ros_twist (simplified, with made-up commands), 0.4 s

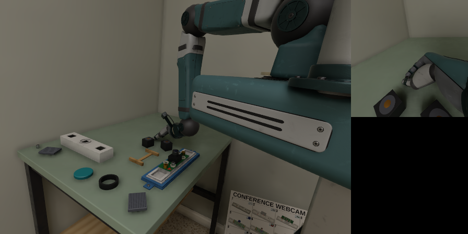R 582 14 814, 59 52 -63, 66 -75 1, 0, tips 16 36 124, 16 59 125, 6 44 65. Base. Camera -107 387 1133, 79 -55 -26, -55 -83 8

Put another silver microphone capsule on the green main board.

twist: {linear: {x: 0.000, y: 0.000, z: 0.000}, angular: {x: 0.00, y: 0.00, z: 0.00}}
gripper: {position: 0.002}
thumb: {thumb_x: -0.001, thumb_y: -0.017, thumb_z: 0.003}
index: {index_x: 0.000, index_y: 0.018, index_z: 0.004}
middle: {middle_x: 0.000, middle_y: 0.000, middle_z: -0.003}
cmd_vel: {linear: {x: 0.000, y: 0.000}, angular: {z: 0.000}}
